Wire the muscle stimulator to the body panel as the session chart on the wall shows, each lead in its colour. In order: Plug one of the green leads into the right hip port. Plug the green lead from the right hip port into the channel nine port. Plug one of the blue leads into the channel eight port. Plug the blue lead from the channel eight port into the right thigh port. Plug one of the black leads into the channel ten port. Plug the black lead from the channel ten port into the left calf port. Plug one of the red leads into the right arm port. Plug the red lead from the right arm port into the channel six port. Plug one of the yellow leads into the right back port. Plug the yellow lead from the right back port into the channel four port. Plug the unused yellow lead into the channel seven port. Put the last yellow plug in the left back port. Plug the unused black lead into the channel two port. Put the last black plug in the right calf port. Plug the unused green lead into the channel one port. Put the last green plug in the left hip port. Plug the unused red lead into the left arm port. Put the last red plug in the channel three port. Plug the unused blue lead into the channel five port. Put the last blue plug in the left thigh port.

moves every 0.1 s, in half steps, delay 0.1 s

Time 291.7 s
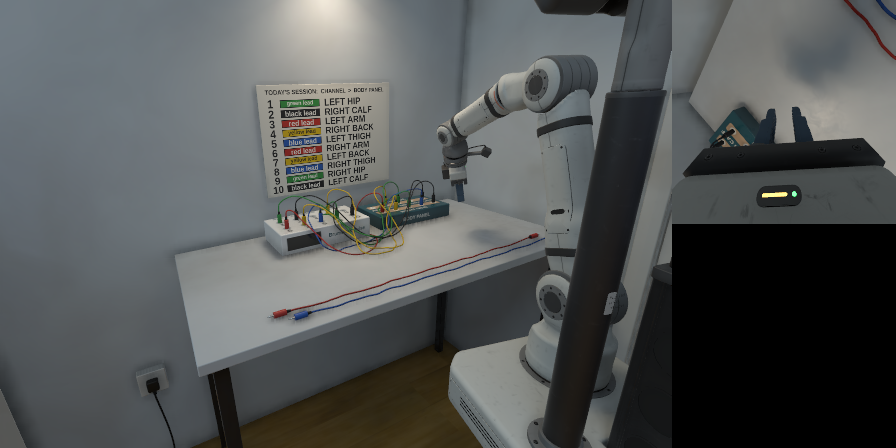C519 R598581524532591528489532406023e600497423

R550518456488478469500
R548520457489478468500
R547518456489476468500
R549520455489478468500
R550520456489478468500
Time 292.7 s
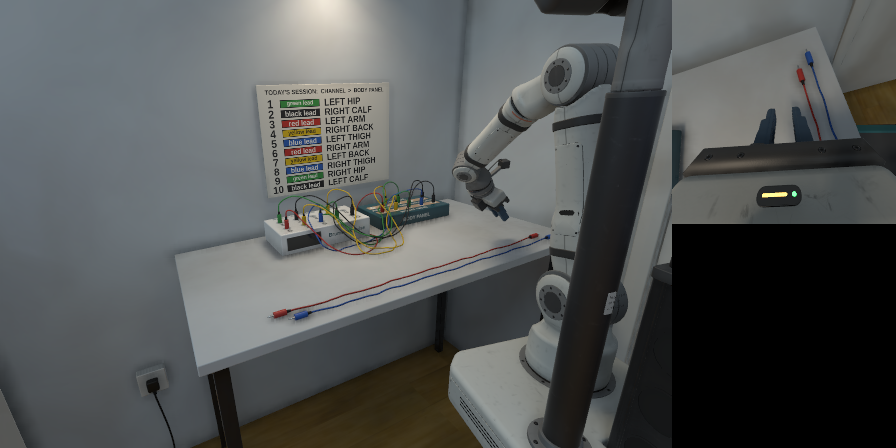C519 R622590504563571532536509407023e603494412

R577536476492484476500
R566532489494490485500
R547524500497494492500
R526514506
R512506503
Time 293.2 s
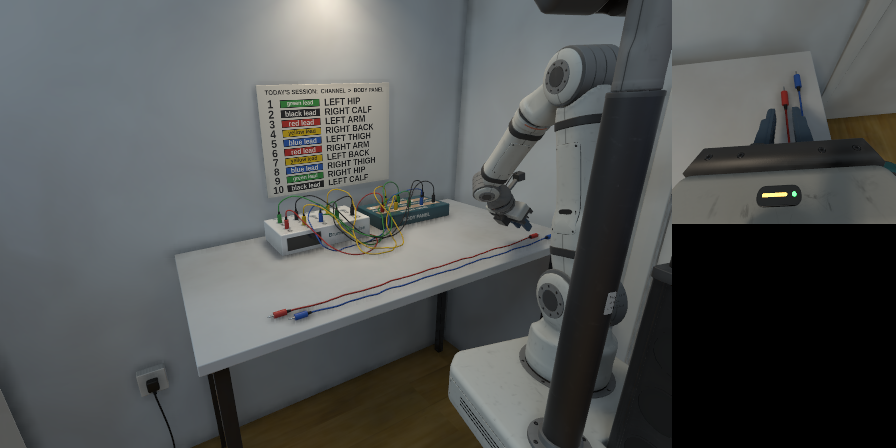C519 R636598502568564534545500411023e605495415

hold
hold
hold
R519510509
R537522517500498500500
R545534521
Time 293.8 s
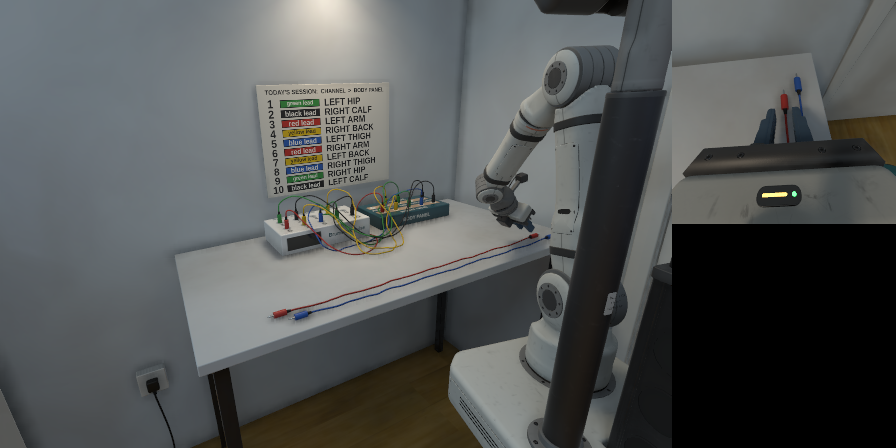C519 R640600503568564535545500411023e605496418

R539534519500498500500
R528530514500498500500
R519524509
R508514504
hold
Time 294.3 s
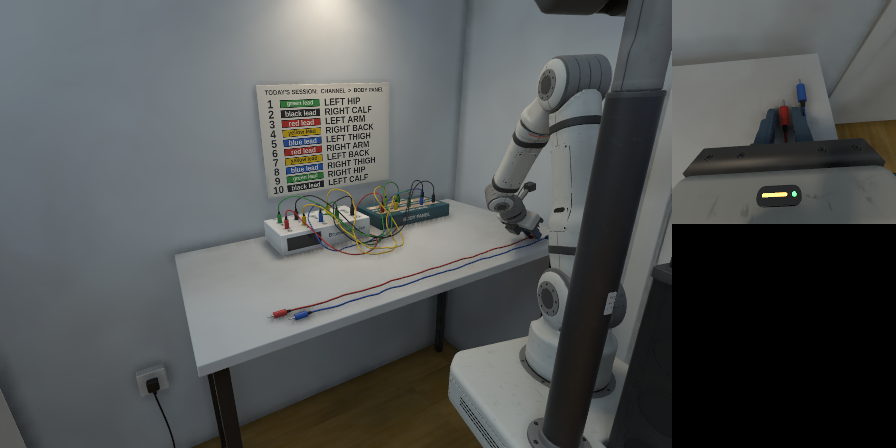C519 R646606507568564536547500411023e607498425

hold
R503502500500500500477
hold
hold
R502502499
hold
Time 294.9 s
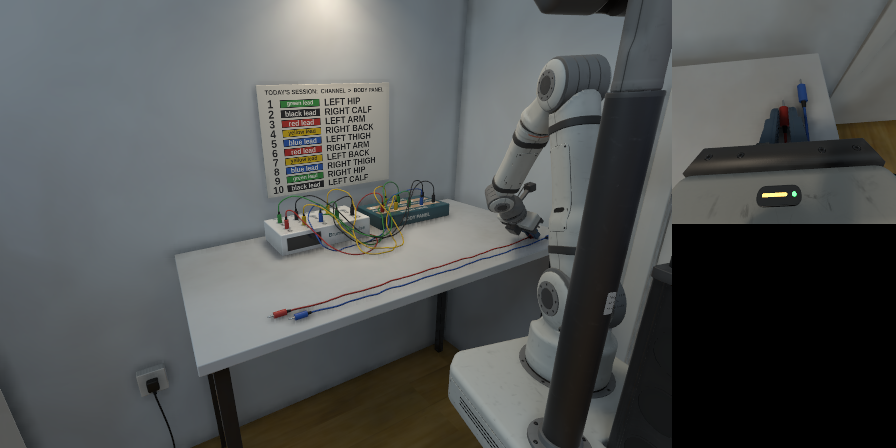C519 R646606507568564536547500412013e607498425

hold
R487484512
R472466526500502503500
R448446541503506508500
R433436547506512515500
R423436547508518524500
